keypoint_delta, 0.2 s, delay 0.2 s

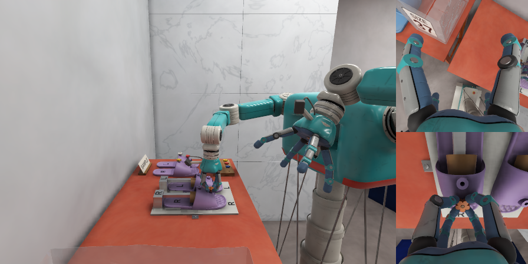R 47 393 757, -1 100 -1, 70 1 71, 20, tips 0 -16 122, 17 0 122, 0 17 122, -16 0 122. L 202 177 434, -55 82 -16, -81 -48 33, 126, tips 0 83 117, 83 0 117, 0 -83 117, -83 0 117. Base. Camera 468, 0 22 98, 100 0 0

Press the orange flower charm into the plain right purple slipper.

R498499500511500510494499492t500499500i501500500m500501500r499500500 L498500499500501501500501501t500500500i499500500m500500500r500500500 B500500500
